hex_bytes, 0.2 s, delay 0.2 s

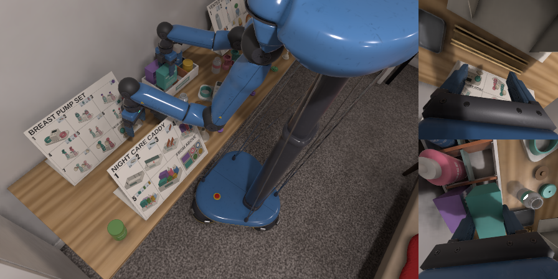R -115 970 1040, 0 100 0, 81 0 -59, 57. L -208 948 673, -1 100 0, -36 0 -93, 83. Base. Camera 1131, 9 83 55, 99 -10 0

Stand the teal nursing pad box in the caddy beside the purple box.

8028059318008008006C88008008008008008001D2800800800
